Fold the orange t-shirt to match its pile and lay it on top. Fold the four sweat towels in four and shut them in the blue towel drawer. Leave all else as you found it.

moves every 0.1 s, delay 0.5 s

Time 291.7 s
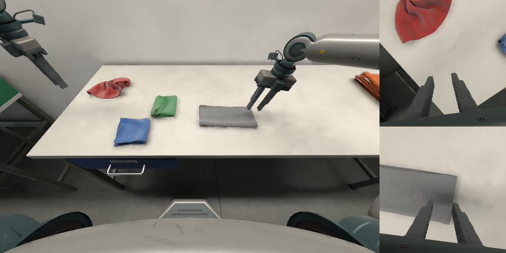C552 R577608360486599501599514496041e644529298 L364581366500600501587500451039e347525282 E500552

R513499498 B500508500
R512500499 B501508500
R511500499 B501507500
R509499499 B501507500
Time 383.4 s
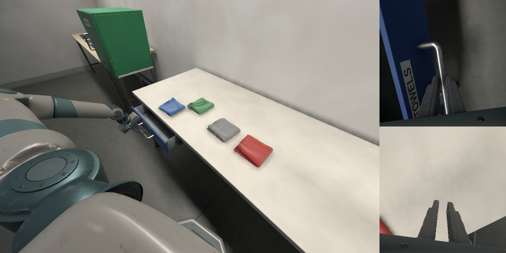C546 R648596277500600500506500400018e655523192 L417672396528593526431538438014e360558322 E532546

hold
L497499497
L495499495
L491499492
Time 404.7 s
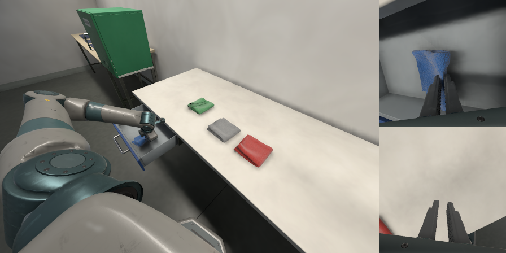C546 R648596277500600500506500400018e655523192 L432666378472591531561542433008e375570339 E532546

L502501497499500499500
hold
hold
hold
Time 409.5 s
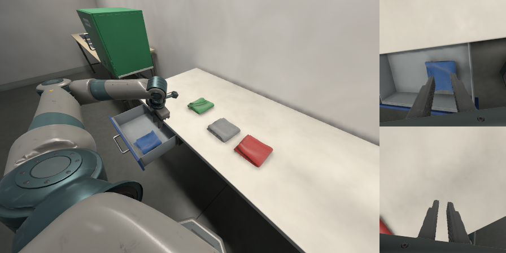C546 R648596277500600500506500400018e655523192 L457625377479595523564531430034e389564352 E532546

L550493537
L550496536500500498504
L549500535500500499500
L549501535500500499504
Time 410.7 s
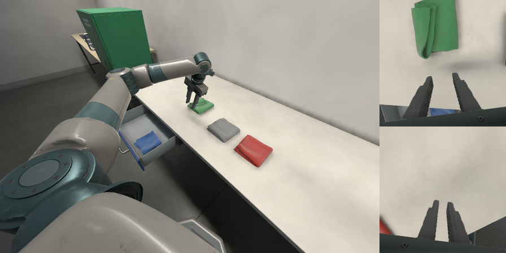C546 R647596277500600500506500400018e655523192 L504619411482597518565526429043e438563371 E532546

L517505513
L508503507
hold
hold
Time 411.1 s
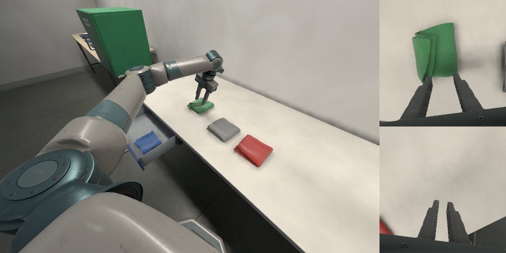C546 R647595277500600500506500400018e654523192 L518621422483597517565524428046e455562372 E532546

hold
hold
hold
hold
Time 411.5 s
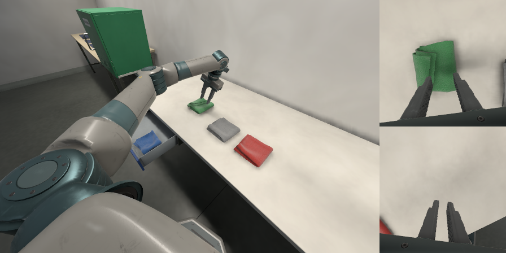C546 R647595277500600500506500400018e654523192 L524623426483597518565524428046e461562371 E532546

L498499499
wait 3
L500502500
L502506500500500500497
L504512500
L505517499
L505520500501500501500
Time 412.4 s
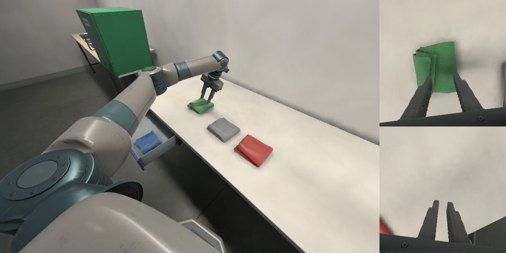C546 R647595277500600500506500400018e654523192 L524623426484597518565525428046e461562371 E532546

L504522500
L502523500
L500523499501500500500
L499524499
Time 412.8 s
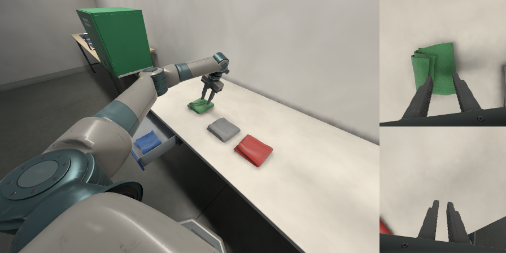C546 R647595277500600500506500400018e654523192 L525626426483597518565525428043e462564371 E532546

L499524499
L499520500
L499515500
L499509499
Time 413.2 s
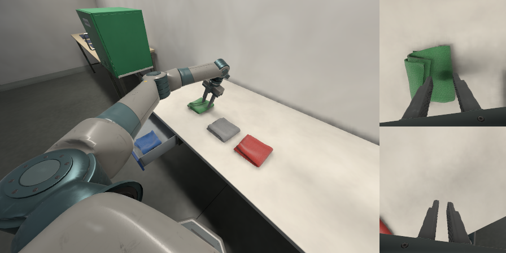C546 R647595277500600500506500400018e654523192 L526633426482597519565526428043e464568370 E532546

hold
hold
hold
L498503500501500501494e505497500
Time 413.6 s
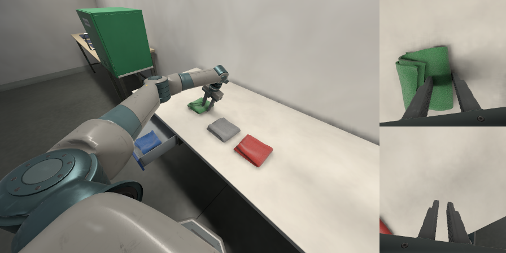C546 R647595277500600500506500400018e654523192 L526640426483597519565526429043e464571370 E532546

L497503501503500503490e505498499
L496503502504500504500
L496502502504500504492
L495503503504500504500
L495502503505500504496
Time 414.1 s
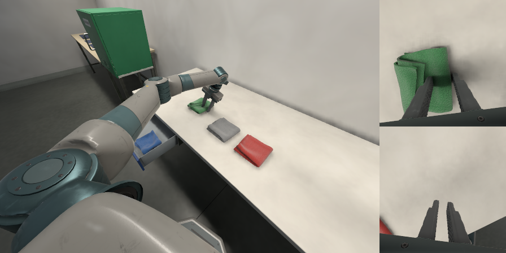C546 R647595277500600500506500400018e654523192 L526641427483597519565526429043e465571370 E532546

L495502503505500504500
L495502503505500504493
L494502503505500505500
L495502503505500505491
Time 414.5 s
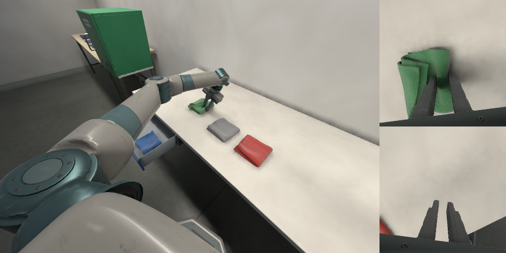C546 R647596277500600500506500400018e654523192 L526641427479595523564531430026e466571370 E532546

L495501503505500505491
L496502503504500504493
L496501502503500503493
L497502501501500502494
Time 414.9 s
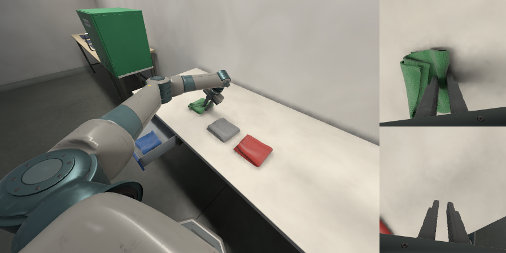C546 R647596277500600500506500400018e654523192 L525641428475593528562538432019e466571370 E532546

L497502500500500501495
L498503500500500500495
L498502500500500500495
L498502500500500499495
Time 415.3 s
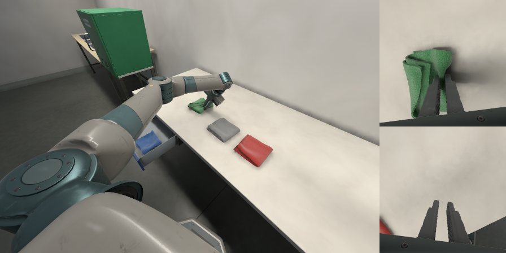C546 R647596277500600500506500400018e654523192 L524641429470590533560544434011e468571370 E532546

hold
hold
hold
L498503500
hold
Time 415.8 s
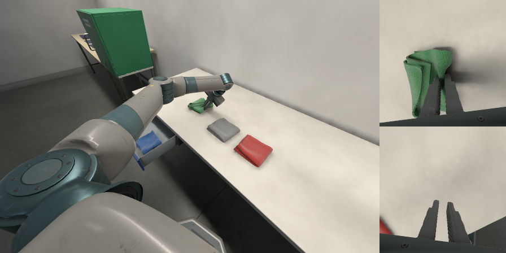C546 R647596277500600500506500400018e654523192 L524641429469589534560546434009e468571370 E532546

hold
L496496502
L494490504499500499500
L491480507498500498500
L488471509497500498500
L486463509496500497500
L484457509496500497500
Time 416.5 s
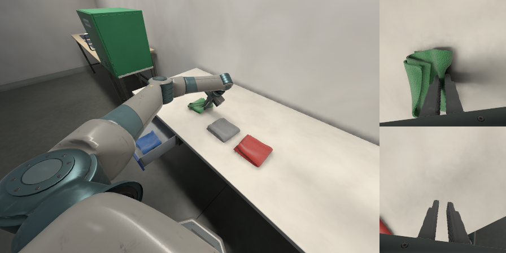C546 R647596277500600500506500400018e654523192 L524641429470589534560545434009e468571370 E532546

L481455508496500496500
L479453507495500496500e483475503
L476454505495500495500e480473504
L475454503494500495500e479476502
